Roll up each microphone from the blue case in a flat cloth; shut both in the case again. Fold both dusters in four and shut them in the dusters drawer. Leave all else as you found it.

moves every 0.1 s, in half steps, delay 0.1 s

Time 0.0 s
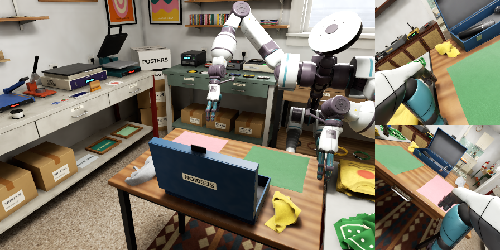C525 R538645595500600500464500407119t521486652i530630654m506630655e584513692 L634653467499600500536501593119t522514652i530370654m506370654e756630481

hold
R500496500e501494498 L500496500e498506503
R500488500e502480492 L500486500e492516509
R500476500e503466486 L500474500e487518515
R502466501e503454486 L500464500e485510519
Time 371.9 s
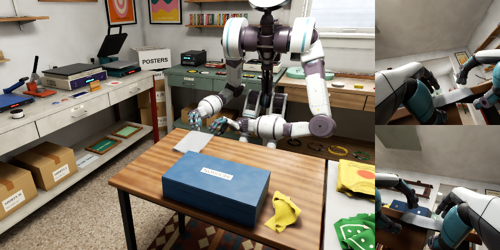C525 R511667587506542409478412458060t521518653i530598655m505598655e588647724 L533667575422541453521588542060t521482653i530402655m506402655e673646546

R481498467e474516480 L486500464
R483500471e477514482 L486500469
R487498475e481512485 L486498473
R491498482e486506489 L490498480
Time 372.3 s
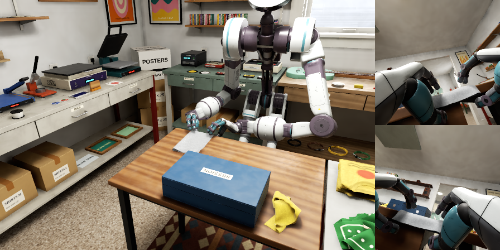C525 R508667580506542409479412458060t521518653i530598655m505598655e582650720 L531667568423542452522588542060t521482653i530402655m506402655e672644543

R494500489e492504493 L494500489
R497500495e495502496 L498500496
Re500502500
R500498500
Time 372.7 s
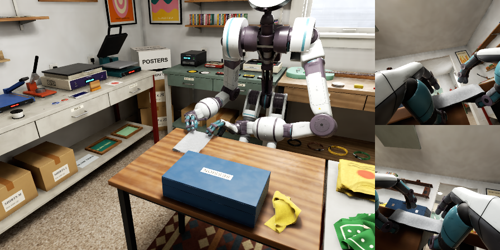C525 R506667578506542409478412458060t521518653i530598655m505598655e580651719 L529667566423542452522588542060t521482653i530402655m506402655e672643542

R500500500499500498500
hold
R500500500
hold
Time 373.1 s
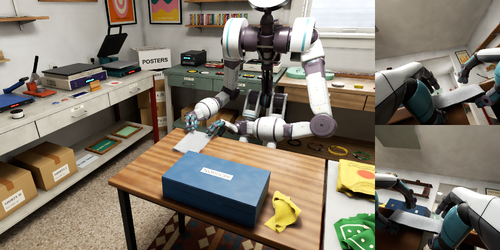C525 R506667578506542409478412458060t521518653i530598655m505598655e580651719 L529667566423542452522588542060t521482653i530402655m506402655e672644542

R500498500 L500498500
R501496502
R501494502 L501494502501502502500
R502494504 L502494504
R503494505498500501500 L505492504
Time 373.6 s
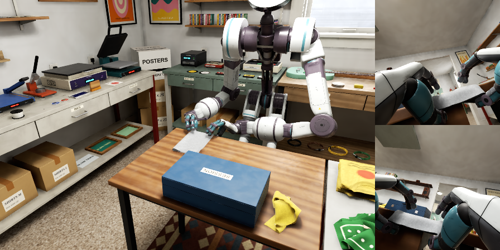C525 R506666578506542409478412458060t521518653i530598655m505598655e580651719 L529666566423541452521588542060t521482653i530402655m506402655e672643542

R504494507 L504494507
R506492508 L505494509
R505492506 L504492507
R504492507 L504492507
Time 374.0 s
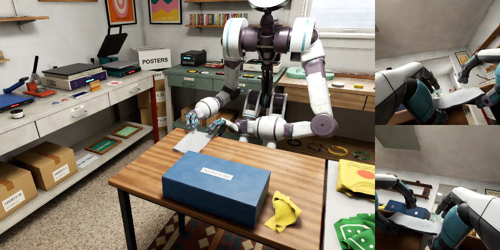C525 R507664579506541409478412459061t521517653i530598655m505598655e582651720 L530665567422541453521588542060t521482653i530402655m506402655e673643542

R503490505 L503490505
R503488505t501502500 L503490505
R502488504 L502490504
R502490504e493492513 L502490504
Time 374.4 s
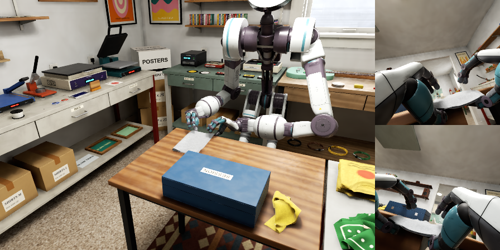C525 R508663580506541409478412459062t521517653i530598655m505598655e582650721 L531663568422541453521588542060t521482653i530402655m506402655e673644542

R502490504e493494513 L501490502
R502490504e496494509 L501488502e497494495
R501490502500500500500e500498504 L502490504
R501488502 L501486502
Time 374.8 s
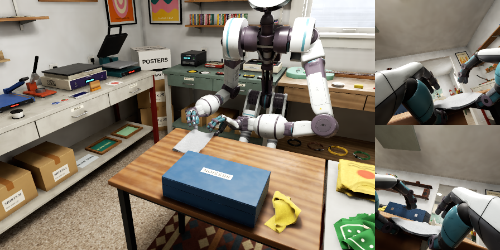C525 R508661581506541409478412459060t522518653i530598655m505598655e581648724 L531661569422541453521588542060t521482653i530402655m506402655e673643542

R501490502t500499500 L501492502
R501490502 L501490502
R501492502 L501494502
L501496502
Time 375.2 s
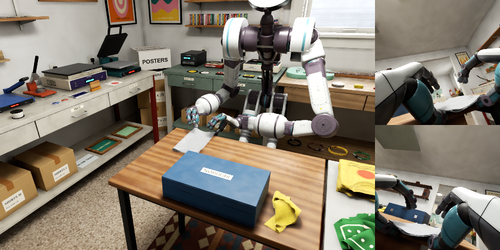C525 R508658582506541409478412459060t522518653i530598655m505598655e581648724 L531659569422541453521588542060t521482653i530402655m506402655e673643541

L500496500
hold
R500498500
hold
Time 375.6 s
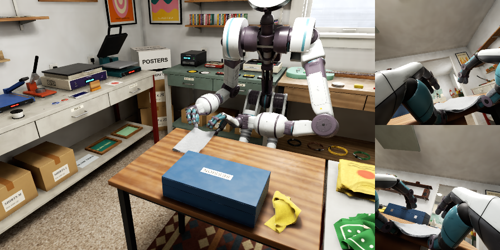C525 R508658582506541409478412459061t522518653i530598655m505598655e581648725 L531658569422541453521588542060t521482653i530402655m506402655e674643541

hold
hold
R500502500t500502500i500498500m500498500 L501502502t500496500i500502500m500502500
R501504502t500505500i500495500m500494500 L501502502499500498500t500492500i500505500m500506500
R501504502i500495500 L502502504i500505500
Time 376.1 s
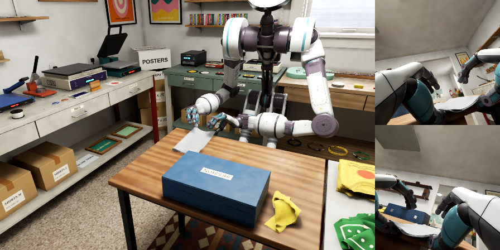C525 R508658582506541409478412459059t522518653i530597655m505597655e581648725 L531658570422541453521588542057t522480653i530403655m506403655e674643541

R502504504t500505500i500495500m500494500 L502502504t500495500i500505500m500506500
R501504502t500504500i500495500m500494500 L502504504t500496500i500505500m500506500
R502506504t500504500i500495500m500494500 L501506502t500496500i500505500m500506500
Rt500504500i500495500m500494500 L501504502t500496500i500505500m500506500
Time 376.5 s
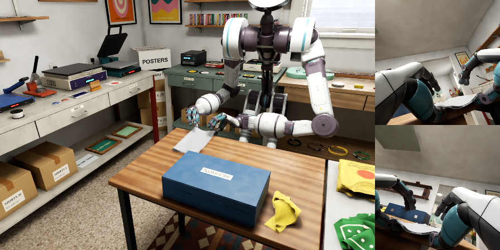C525 R509659582506541409478412459045t522524653i530590655m506589655e582648725 L532659570423542452522588542042t522473653i530410655m506412655e674643542

R502506504t499504500i500495500m500494500 L502504504t500496500i500505500m500506500
R501504502t499504500i500495500m500494500 L502504504t500495500i500505500m500506500
R501506502t500505500i500495500m500494500 L502504504t500495500i500505500m500506500
R501504502t500505500i500495500m500494500 L501504502t500495500i500505500m500506500
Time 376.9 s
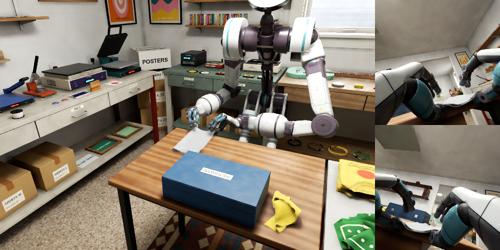C525 R509659583506541409478412459033t521529653i530584655m506581655e583648724 L532660571423542452522588542030t522468654i530416655m506419655e674644542

R502504504t500505500i500495500m500494500 L501504502t500495500i500506500m500506500
R502504504t500505500i500495500m500494500 L501504502t500495500i500506500m500506500
R502504504t500505500i500495500m500494500 L502504504t499495500i500506500m500506500
R501504502t500506500i500495500m500494500 L502504504t499495500i500506500m500506500
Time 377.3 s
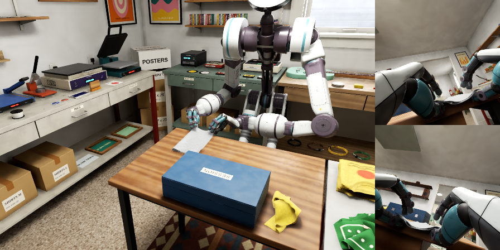C525 R509660583506541409478412459020t522535654i530578655m506573655e584648724 L532661571422542452522588542016t522462654i530424655m506427655e674644543

R501504502t500506500i500495500m500494500 L502504504t500494500i500506500m500506500
R501506502t500506500i500495500m500494500 L501504502t500494500i500506500m500506500e495498498
R502506504t500506500i500494500m500494500 L501504502t500494499i500506499m500506499
R502504504t500506500i500494500m500494500 L501504502t500494499i500506499m500506499
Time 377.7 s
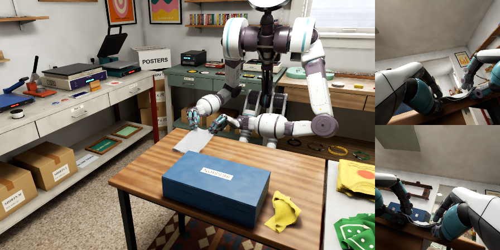C525 R510661584506541409478412459006t522542654i530571655m506566655e584648724 L533661572422542452522588542002t521455654i530431655m506435655e674644543

R502504504t500506500i500494500 L502506504t500495500i500506500
R501504502t500506499i500494499m500497499 L502504504t500495500
R501504502t500507499i500493499 L502504504t500493500i500506499
Rt500507498i500496499m501496498 Lt501488496i499509497m501505498
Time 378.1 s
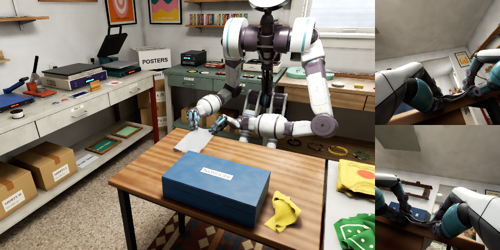C525 R510662584506541409478412459000t521546654i530566655m505564656e585647724 L533662572422542452522588541000t521453655i530434656m505438655e674644543

Rt501516495i499490496m501493496 Lt502479492i499515494m501508496
Rt502526491i499484494m501489495 Lt503472489i498521492m501510495
R500502500502500499500t503530489i499484493m501489494 Lt503471489
hold
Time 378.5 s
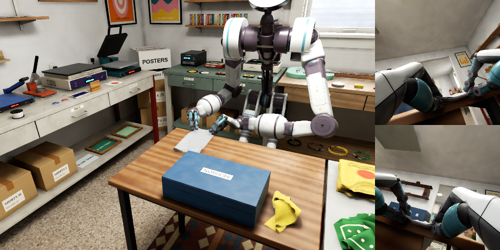C525 R510662584506541409478411459000t521546654i530562655m505563656e585647724 L533662573422541452522588541000t519453654i525435655m506439655e674644543

hold
hold
hold
hold
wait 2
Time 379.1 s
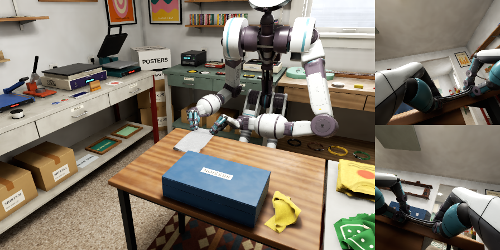C525 R510662585506542409478412458000t520548654i528565655m506562655e585647724 L533662573422542452522588541000t519453654i525435655m506439655e674644543

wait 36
R499496498502500499500 L499498498502498499500
R499490498504500498500 L499490498505498497500
R497478495509500495500 L497480495512500496500
R496470493512500494500e442474548 L496468493515500494500
